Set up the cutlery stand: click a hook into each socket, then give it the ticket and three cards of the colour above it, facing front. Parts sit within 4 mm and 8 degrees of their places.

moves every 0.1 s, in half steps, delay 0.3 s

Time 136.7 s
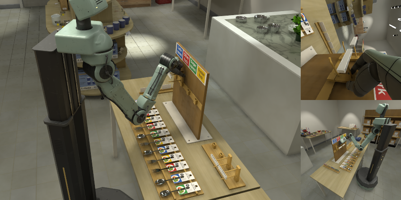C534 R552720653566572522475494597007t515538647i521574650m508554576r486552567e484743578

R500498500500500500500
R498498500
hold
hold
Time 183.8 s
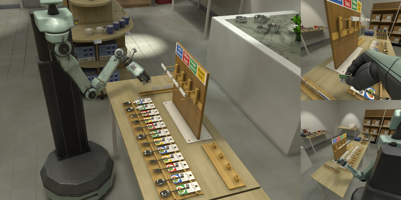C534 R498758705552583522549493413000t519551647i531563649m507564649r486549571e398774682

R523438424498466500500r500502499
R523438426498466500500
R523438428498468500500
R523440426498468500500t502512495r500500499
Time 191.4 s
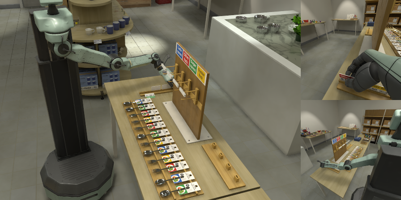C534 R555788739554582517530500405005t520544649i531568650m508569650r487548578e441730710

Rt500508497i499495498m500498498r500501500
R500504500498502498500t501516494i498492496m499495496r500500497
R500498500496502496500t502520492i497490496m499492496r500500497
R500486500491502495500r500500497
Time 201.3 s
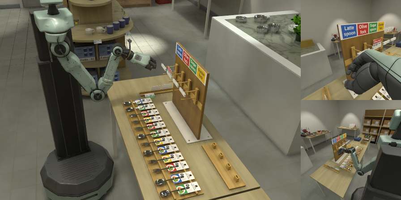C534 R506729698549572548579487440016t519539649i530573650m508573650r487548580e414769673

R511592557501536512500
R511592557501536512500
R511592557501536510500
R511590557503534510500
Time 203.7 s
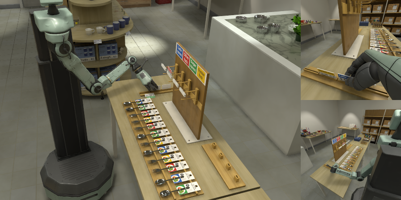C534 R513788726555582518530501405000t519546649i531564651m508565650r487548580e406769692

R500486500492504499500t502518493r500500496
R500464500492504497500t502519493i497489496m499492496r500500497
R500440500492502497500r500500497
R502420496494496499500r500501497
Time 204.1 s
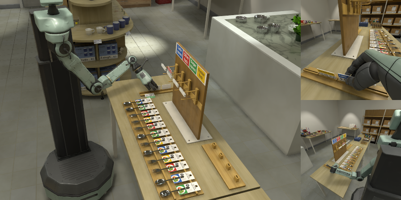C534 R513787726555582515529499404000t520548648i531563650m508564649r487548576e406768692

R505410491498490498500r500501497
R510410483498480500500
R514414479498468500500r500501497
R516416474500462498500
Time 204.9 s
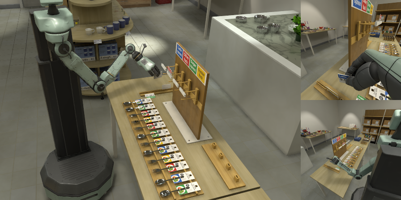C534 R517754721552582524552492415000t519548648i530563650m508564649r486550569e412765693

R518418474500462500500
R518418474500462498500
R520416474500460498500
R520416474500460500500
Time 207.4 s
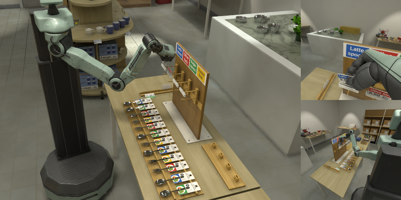C534 R525703672492586551596494526000t519548648i531563650m508564649r486551567e455728641

hold
R500500500500500500500
hold
hold
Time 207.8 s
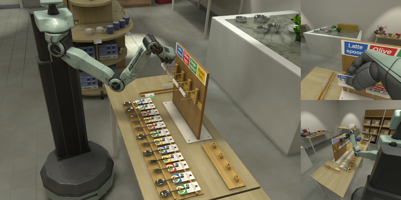C534 R525705671490586551598498522000t519548648i531562650m507565650r486552567e454729642

R500496500
R500490500
R500482500
R500478500
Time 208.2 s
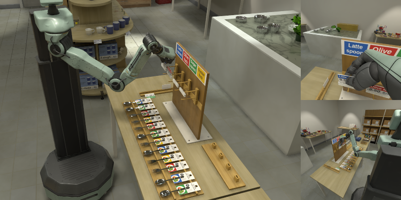C534 R526705671490585551598498522000t519548648i531562650m507565650r486552567e454729642

R500474500
R502474500502500498500
R502484500
hold
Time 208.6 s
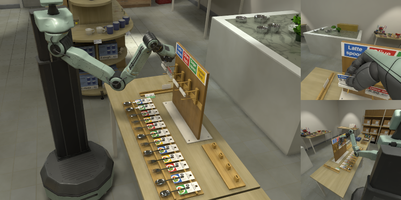C534 R526702671490586551598498522000t519548648i531562650m507565650r486552567e456727641

hold
hold
R500502500
R498504500
R496510500500502498500
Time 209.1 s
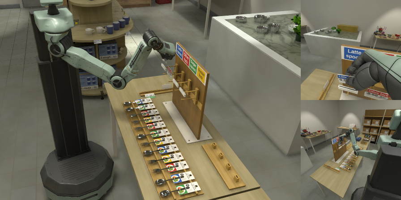C534 R526698671491585551598497522000t519548648i531562650m507565650r486552567e457725641

R496514498500504496500
R494518499499506494500
R494518499497506494500
R496516500
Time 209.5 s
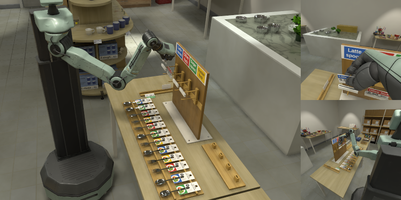C534 R526700671492585552598496521000t519548648i531562650m507565650r486552567e456726641

R498514500500502498500
R500512500
R500508498
hold
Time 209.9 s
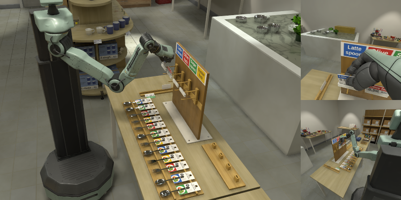C534 R525704671497586551598493518000t519548648i531562650m507565650r486552567e454731642

R498500500
hold
hold
R500502502502500502500
R502504502507500505500
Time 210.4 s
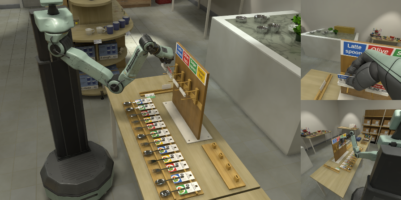C534 R525705671497586551598493517000t519548648i531562650m507565650r486552567e452733642

R504510498509500509500
R504514496509498511500
R504516496507498507500
R502514498
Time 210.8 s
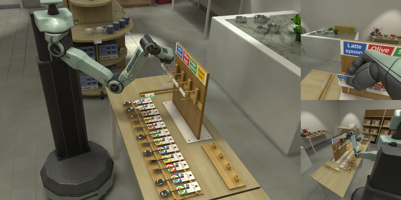C534 R525706671495584554598495517000t519548648i531562650m507565650r486552567e452733642

hold
R500502498500502500500
hold
R500500500
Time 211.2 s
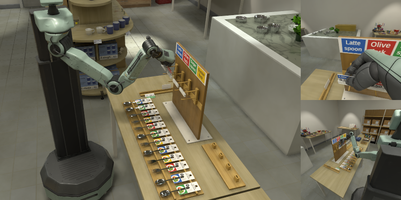C534 R526709671490582557598499518000t519548648i531562650m507565650r486552567e452733641

Rt502514495i497491496m500494497
Rt501505499i499497499m500498499
R500502500t500499500i500501500m500501500
hold
Ri500501500m500501500
R500496500t500500499i500501500m500501500
R500488500t500497500i500503500m500503500
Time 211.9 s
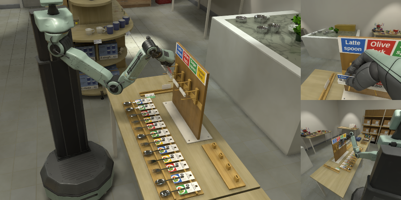C534 R526709670491582557599499517000t519546649i531563650m508566650r486552567e452734641

R498470502t500493500i500509500m500506500r500498504
R499456508t500493500m500506500r500497507
R499454534500504498500t500496500r500497508
R500462566500508496500i499502500r500499507
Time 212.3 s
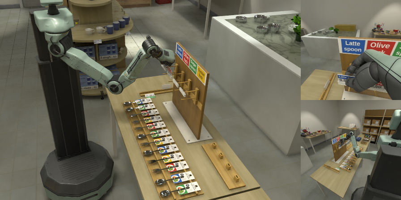C534 R526707671491582557599499517004t519544648i531565650m508568650r486552567e452733641

R501474594497512494500r500500505
R502486606497514494500
R502498606499512494500r500500502
R501508600500510496500
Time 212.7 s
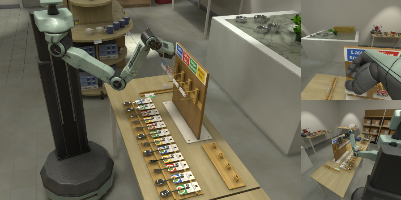C534 R526698680495582557599497513016t519538649i531573650m508573650r487548577e456729645

R501528592500510498500
R500550584500508502500
R499570574500506504500
R498582566501504506500
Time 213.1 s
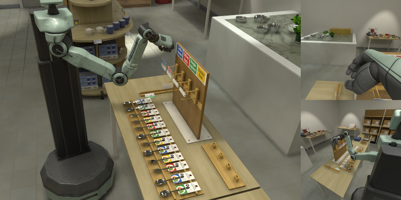C534 R526699703503583556600494504016t519538649i530573650m508573650r487549579e455731662

R500588564503502508500
R500588564503502508500
R497586557501506508500
R496578545497510506500
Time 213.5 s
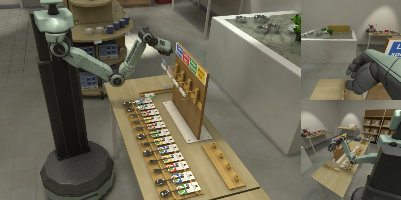C534 R526715720502583556600498500016t519538649i530573650m508573650r487549579e448740674

R496566522494516503500
R494554501492522501500
R490544479488528501500
R489536465486534499500
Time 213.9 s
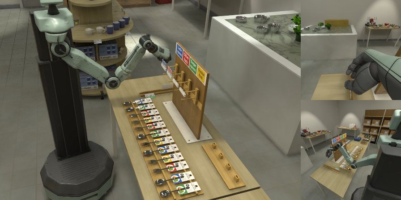C534 R526733731500583555600504494016t519538649i530573650m508573650r487549579e440749680

R490534461484536499500
R490534461484534499500
R490534461484534499500
R490536461484536499500
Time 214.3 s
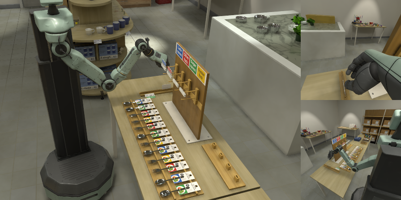C534 R524743726512588546596502471016t519538649i530573650m508573650r487549579e432755683

R493536465484536499500
R495534470484536501500
R503538488486536503500
R511540507491536507500
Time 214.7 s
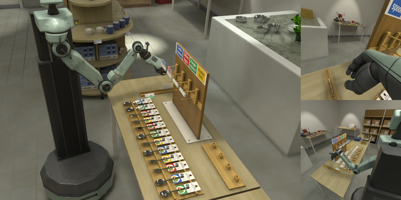C534 R523751716523592531585497447016t519538649i530573650m508573650r487549579e425760686

R521542528493536511500
R526542544497534512500
R527538548499532510500
R524534544499530510500
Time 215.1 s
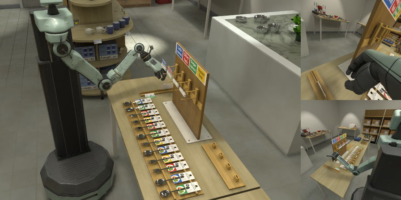C534 R524760714526595517567494426016t519538649i530573650m508573650r487549579e424759690

R520530540499526508500
R517526535499522508500
R517526533501520508500
R517526531501520506500
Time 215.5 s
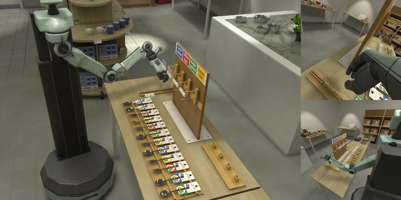C534 R530768724521597509548498412016t519538649i530573650m508573650r487549579e431749700

R516536523500516504500
R514544517500510504500
R507534509500506502500
hold
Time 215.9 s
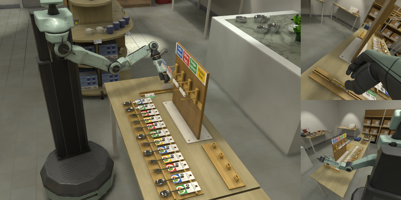C534 R533775731517598505533499406016t519538649i530573650m508573650r487549579e438736708

R500500500
hold
hold
R500502502496498498500
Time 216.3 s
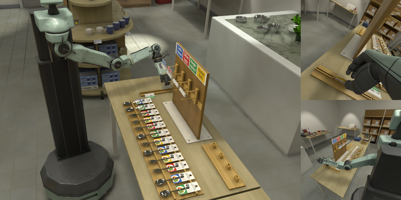C534 R535781733516599505529500404016t519538649i530573650m508573650r487549579e441730710

R499506506491498495500
R499520508489498493500
R500534504489500493500
R500530500
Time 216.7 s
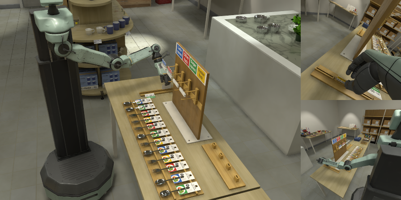C534 R535781733517598503530497405016t519538649i530573650m508573650r487549579e441730711

R500518500t500501500i500498500m501498500
R500510498t500505500i500494500m501495500
Rm500495500
R500502500t500505500i500494500m500494500
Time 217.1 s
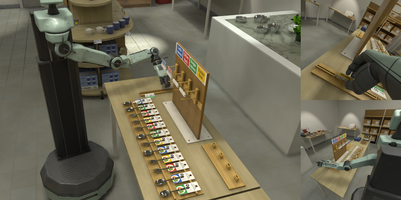C534 R535787734521598497530491405016t519538649i530573650m508573650r487549579e440729713

Rt500504500i500494500m500494500
Rt500504500i500495500m500494500
Rt500505500i500498499m500499499
Rt501503499i500497499m500498499
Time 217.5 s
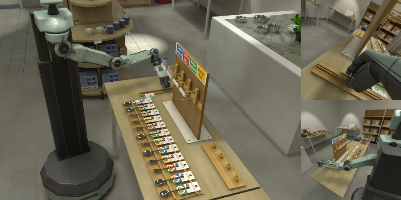C534 R535788734521598497530491405004t519544649i531566651m508567650r487549579e440729713

Rt501510496i499494497m499495497r500500498
R500496498t502516494i498490496m499491496r500500496
R500488498500502502500t502518493i497489496m499491495
R500468500502504504500r500500496
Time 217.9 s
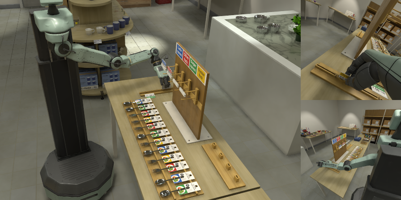C534 R535788734521598497530491405000t519546649i531564650m509564650r487549579e440729713

R500448500m499492496r500500497
R495434494500498502500i498491496r500500497
R489428485498494502500r500501497
R485446467498490502500
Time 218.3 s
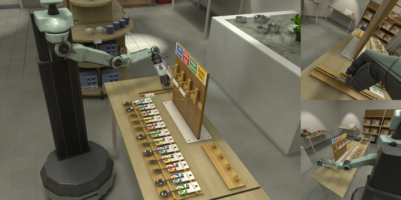C534 R535783733519598498529492405000t519547648i531562650m508563649r487549574e441727713

R482468454496486502500r500501497
R481480448494484503500
R478482442494482503500r500501497
R474484432494478503500
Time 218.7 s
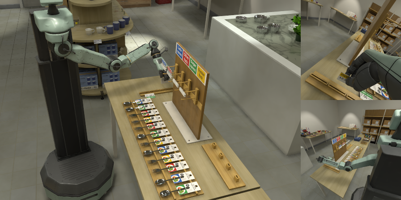C534 R533770729518598498534492406000t519547648i531562650m508563649r487550571e439733710

R471484424492476503500
R470482418490474503500
R470482414490474503500
R467480409492472503500
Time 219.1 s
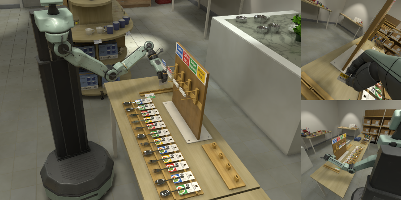C534 R527766715517599497549489413000t519547648i531562650m508563649r486551568e433746701

R465478405492470503500
R463478403490468503500
R463480403490468503500
R465480403490470503500
